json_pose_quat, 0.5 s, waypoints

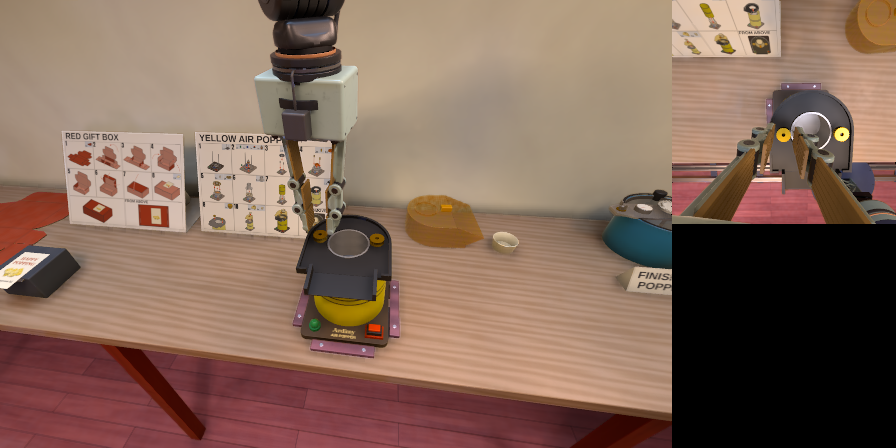R 624 451 219, 0 0 -100, -15 -99 0, 33. Base. Camera 202 349 545, 77 13 -62, 14 -99 -3
{"arm": {"position": [0.624, 0.451, 0.219], "rotation": [0.000, 0.997, -0.073, 0.002], "gripper": 0.033}, "base": [0.000, 0.000, 0.000]}

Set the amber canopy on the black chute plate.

{"arm": {"position": [0.707, 0.401, 0.241], "rotation": [0.003, 0.989, 0.148, -0.018]}}
